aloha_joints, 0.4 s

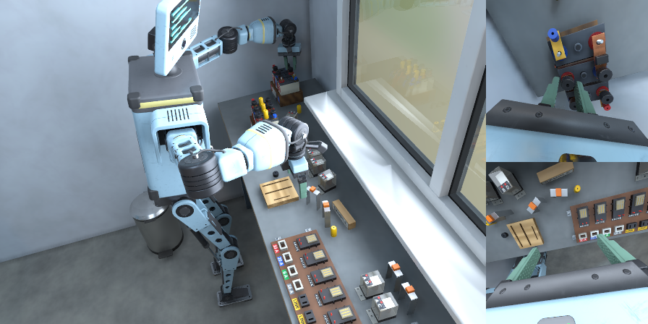R joints 1 109 8 119 107 -81 30, 333 -436 250, 0 1 -100, 0 -100 -1, 110. L joints 103 34 -112 33 -71 83 58, 606 456 167, 0 0 -100, -87 50 0, 31. Torso joints 512. Base. Camera 96 -1275 1113, 7 76 -65, 96 -22 -15
[1.806, 0.593, -1.956, 0.583, -1.245, 1.441, 1.004, 0.28, 0.016, 1.895, 0.140, 2.074, 1.859, -1.406, 0.524, 1.00, 0.512, 0.000, 0.000, 0.000]

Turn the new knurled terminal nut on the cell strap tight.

[1.822, 0.584, -2.014, 0.583, -1.199, 1.429, 1.922, 0.28, 0.019, 1.895, 0.139, 2.075, 1.859, -1.407, 0.525, 1.00, 0.512, 0.000, 0.000, 0.000]
